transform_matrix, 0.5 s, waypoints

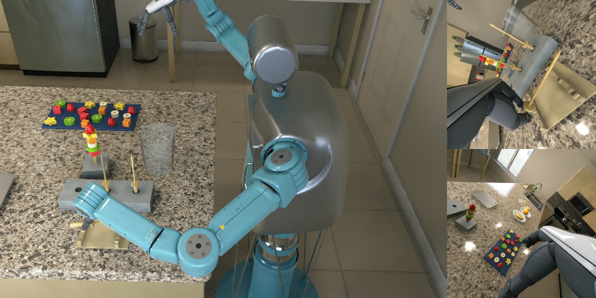R 448 -348 384, 0 0 -100, 100 0 0, 96, tips 15 -12 123, 21 106 124, 4 106 125. L 605 237 72, 37 4 -93, -10 99 0, 0, tips 15 -34 124, 17 -55 125, 6 -44 66. Base. Camera 258 1056 991, -3 -79 -62, -100 1 4
right matrix: -0.002 1.000 -0.001 0.448 1.000 0.002 0.004 -0.348 0.004 -0.001 -1.000 0.384; gripper: 0.096; thumb: 0.015 -0.012 0.123; index: 0.021 0.106 0.124; middle: 0.004 0.106 0.125
left matrix: -0.924 -0.102 0.368 0.605 -0.095 0.995 0.038 0.237 -0.370 0.000 -0.929 0.072; gripper: 0.000; thumb: 0.015 -0.034 0.124; index: 0.017 -0.055 0.125; middle: 0.006 -0.044 0.066
base: 0.000 0.000 0.000

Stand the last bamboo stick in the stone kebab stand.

left matrix: -0.930 -0.351 0.108 0.618 -0.349 0.936 0.035 0.207 -0.113 -0.005 -0.994 0.092; thumb: 0.016 -0.046 0.121; index: 0.019 -0.043 0.121; middle: 0.006 -0.045 0.063
